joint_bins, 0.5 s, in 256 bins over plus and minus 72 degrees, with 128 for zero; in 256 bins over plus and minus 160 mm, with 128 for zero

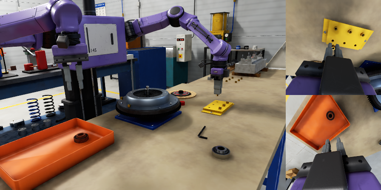R joints 66 82 124 122 -44 -124 -69, 411 -346 221, 0 0 -100, 49 87 0, 22. L joints 112 33 31 71 -33 -66 37, 595 327 70, -1 0 -100, 4 -100 0, 12. Torso joints 786. Base. Camera 983 -679 361, -64 72 -28, 76 65 -5

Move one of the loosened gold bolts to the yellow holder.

128 128 128 128 128 128 128 61 126 128 128 126 128 129 127 0 128 128 128 128
